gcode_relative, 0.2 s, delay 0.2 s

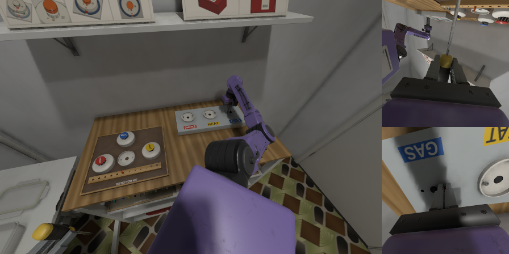R 169 -762 62, 0 0 -100, 78 62 0, 7. L 396 81 194, 0 -100 -6, 100 0 0, 29. Base. Head -62 49. Camera 86 -70 646, 30 -58 -76, -89 -46 0

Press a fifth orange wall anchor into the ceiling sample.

T1 G91 G1 X0.0 Y0.0 Z0.0 A0.0 B0.0 C0.0 S13.6
T2 G91 G1 X0.0 Y0.0 Z0.0 A0.0 B0.0 C0.0 S0.0
